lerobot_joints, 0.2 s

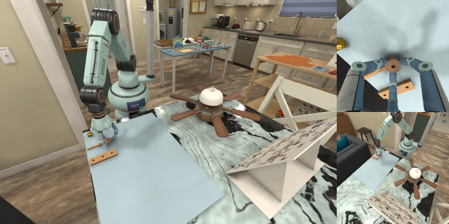R joints 34 34 100 7 39 -68, 411 -287 28, 1 0 -100, 87 49 1, 34, tips 0 -24 146, 22 13 146, -21 13 146. Torso joints 282. Base. Camera 1037 -311 574, -70 43 -57, 53 85 0
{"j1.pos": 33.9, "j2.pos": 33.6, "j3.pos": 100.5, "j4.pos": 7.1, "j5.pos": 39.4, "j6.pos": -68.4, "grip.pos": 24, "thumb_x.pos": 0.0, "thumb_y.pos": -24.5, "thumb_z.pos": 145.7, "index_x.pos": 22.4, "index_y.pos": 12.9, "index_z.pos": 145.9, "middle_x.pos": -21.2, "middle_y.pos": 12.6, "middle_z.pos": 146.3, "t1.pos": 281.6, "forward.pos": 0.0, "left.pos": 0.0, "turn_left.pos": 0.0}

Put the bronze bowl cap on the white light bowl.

{"j1.pos": 33.9, "j2.pos": 33.7, "j3.pos": 100.4, "j4.pos": 7.0, "j5.pos": 39.4, "j6.pos": -68.3, "grip.pos": 13, "thumb_x.pos": 0.0, "thumb_y.pos": -20.3, "thumb_z.pos": 144.2, "index_x.pos": 15.4, "index_y.pos": 9.9, "index_z.pos": 143.9, "middle_x.pos": -14.2, "middle_y.pos": 7.6, "middle_z.pos": 143.3, "t1.pos": 281.5, "forward.pos": -0.1, "left.pos": -0.2, "turn_left.pos": 0.0}
